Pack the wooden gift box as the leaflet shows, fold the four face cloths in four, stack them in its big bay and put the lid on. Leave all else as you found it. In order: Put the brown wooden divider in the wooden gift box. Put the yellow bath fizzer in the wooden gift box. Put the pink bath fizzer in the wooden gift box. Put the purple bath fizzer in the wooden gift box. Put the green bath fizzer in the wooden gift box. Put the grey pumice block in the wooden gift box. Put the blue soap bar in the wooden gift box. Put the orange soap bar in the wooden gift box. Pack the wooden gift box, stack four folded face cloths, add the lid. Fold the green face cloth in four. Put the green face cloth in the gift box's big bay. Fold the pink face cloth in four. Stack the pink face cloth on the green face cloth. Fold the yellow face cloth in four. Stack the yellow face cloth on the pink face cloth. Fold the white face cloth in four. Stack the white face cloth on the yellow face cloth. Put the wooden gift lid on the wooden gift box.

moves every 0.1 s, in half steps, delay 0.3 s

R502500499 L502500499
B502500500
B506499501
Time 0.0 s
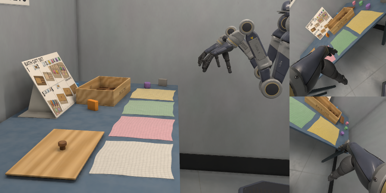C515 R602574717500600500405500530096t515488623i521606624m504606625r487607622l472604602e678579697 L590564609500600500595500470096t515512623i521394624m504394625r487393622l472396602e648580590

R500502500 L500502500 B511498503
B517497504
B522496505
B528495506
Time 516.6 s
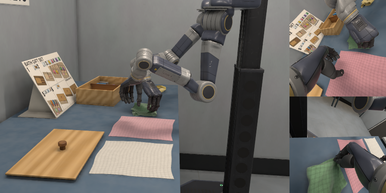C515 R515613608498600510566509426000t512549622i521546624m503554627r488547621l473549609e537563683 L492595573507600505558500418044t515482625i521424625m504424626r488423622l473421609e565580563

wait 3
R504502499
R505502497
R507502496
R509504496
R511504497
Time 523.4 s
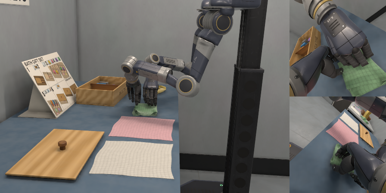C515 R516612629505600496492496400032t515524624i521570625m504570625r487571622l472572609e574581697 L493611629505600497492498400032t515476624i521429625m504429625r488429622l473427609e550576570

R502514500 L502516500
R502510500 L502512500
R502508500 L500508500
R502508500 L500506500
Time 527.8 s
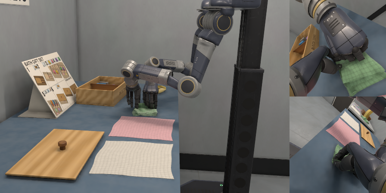C515 R515615625505600496492496400000t515537624i522551626m504552626r487548622l472549609e574581696 L493615626505600497492498400000t516462624i522447626m508450626r487453622l473451610e552577569

R501484496504500501500 L501482496502500499500
R501488496 L500486498
R500492498502500499500 L502492499502500500500
R502496499 L502496499
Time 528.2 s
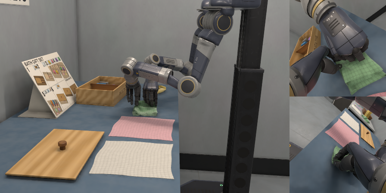C515 R515611625505600498492499400000t515537624i522551626m504552626r487548622l472549609e571580697 L493611626505600498492499400000t516462624i522447626m508450626r487453622l473451610e551577568

hold
R502500500
hold
hold
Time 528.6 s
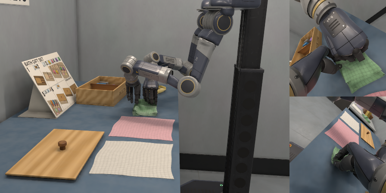C515 R515609624506600500492500400000t515537624i522551626m504552626r487548622l472549609e569579697 L493609625505600500492500400000t516462624i522447626m508450626r487453622l473451610e551577568

hold
R501494496 L500494498
R500486492 L500484494
R501474490500500502500 L501474490
R499468487 L501466488
R500464485e467488506 L499462487
R498462485 L499462487500502502500
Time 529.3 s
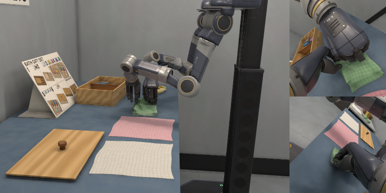C515 R515608623506600500492500400000t515537624i522551626m504552626r487548622l472549609e567579697 L493608625505600500492500400000t516462624i522447626m508450626r487453622l473451610e551576568

R497460489501502502500 L498460491
R498456491 L497456495500502502500
R500454494500502502500 L497452497
R497452495500504502500 L498452500500504502500
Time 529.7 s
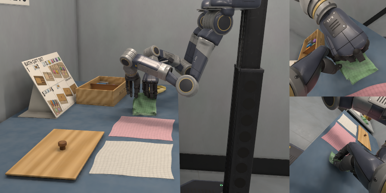C515 R514600620505600500492500400000t515537624i522551626m504552626r487547622l472549609e561577698 L492599622504600500491500400000t516462624i522447626m508450626r487453622l473451610e548575567

R495452503500504502500 L497450505501504502500
R496450507500504502500 L495448511501504502500
R495446513501506502500 L496446517500506502500
R494442517501506502500 L495444521500506502500
